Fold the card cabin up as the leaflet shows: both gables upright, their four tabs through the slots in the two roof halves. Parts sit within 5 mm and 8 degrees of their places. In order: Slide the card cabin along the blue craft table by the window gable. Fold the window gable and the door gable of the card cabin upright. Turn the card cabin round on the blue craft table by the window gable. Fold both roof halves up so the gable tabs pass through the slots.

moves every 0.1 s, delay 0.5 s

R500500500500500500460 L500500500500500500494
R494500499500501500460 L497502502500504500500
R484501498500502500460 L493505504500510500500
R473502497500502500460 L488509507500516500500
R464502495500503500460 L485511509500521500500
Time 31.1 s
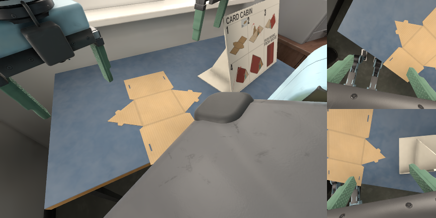C553 R534547360500600500566500575110e602508329 L464545294500600501567499574110e421504230

R460503494500504500460 L484512510500524500500
R460503494500504501460 L484512511500525500500
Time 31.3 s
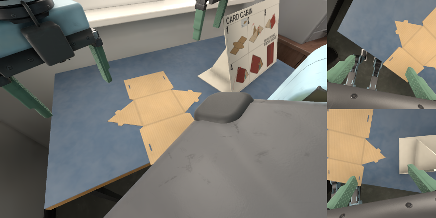C553 R533547360500600500567500574091e602507329 L464545294500600501569499572104e421505230

R460503495500504501467 L484512511500524500500
R460503495500504501500 L484512510500524500500e498508502
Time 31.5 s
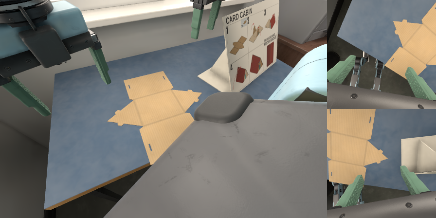C553 R529547360500600500568500574069e600505329 L462546295500600501575499567104e421505230

R459503494500503501500 L483512510500525500500
R459502494500503501500 L483512511500524500500
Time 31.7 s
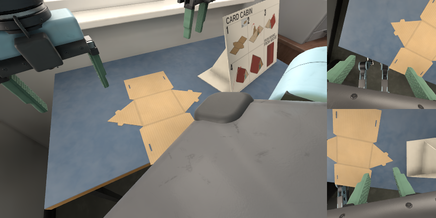C553 R521548359501600500570499572040e594499329 L459549297500600500585500553104e420508231

R465502495500503501500e470499506 L484513511500524500500
R475502496500503500500e480507509 L484513510500524500500
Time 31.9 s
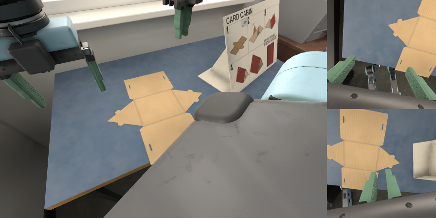C553 R513548357501600500572500570011e586494330 L455551299501600500593499536104e419512232

R486502498e489507507 L484512511500525501500
R494500500 L484512511501525501500
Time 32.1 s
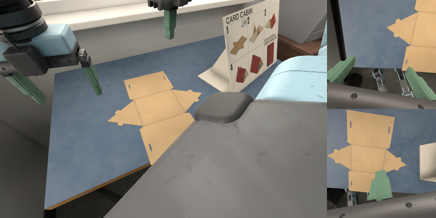C553 R504549356500600500574500567000e578490330 L451554302501600500598499518104e419514233

L484512510501524500500
L483512510500524500500
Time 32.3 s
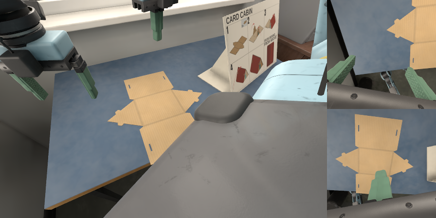C553 R495549355500600500575500566000e570487331 L448557304501600500600499499104e418516234

L483512511500524500500
L484512511500524500500
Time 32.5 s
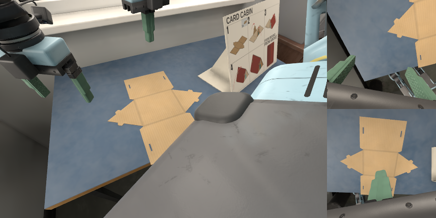C553 R490550354501600500577499564000e565489333 L444560306501600500598499481104e418518234

L486510509500522500500
L490508507500517501500e504503502
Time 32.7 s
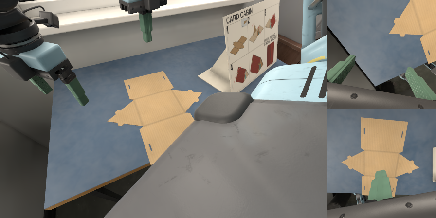C553 R489550354501600500577500564000e563490333 L439563309500600500591500458104e419522236

L493505504500510501500e503499502
hold
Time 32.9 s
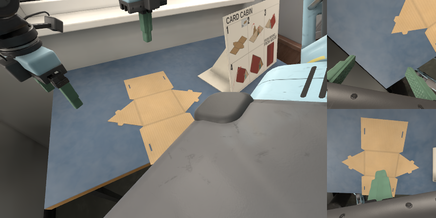C553 R489550354500600500577500564000e563490333 L436565311500600500584500446104e419523236

hold
hold
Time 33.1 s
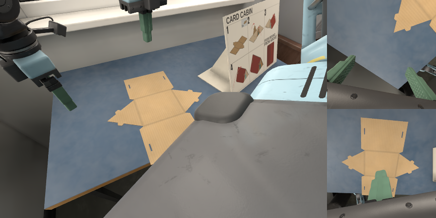C553 R489550354500600500577500564000e563490333 L433568313501600500573499432104e420525238

hold
B499502495
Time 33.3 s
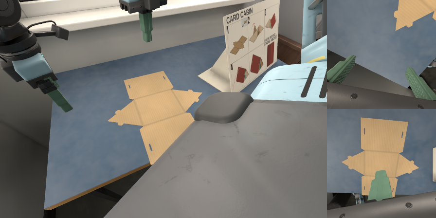C553 R489550354500600500577500564000e563490333 L431569315500600500564500423104e421526239

B497507482
R500500499 B495513464
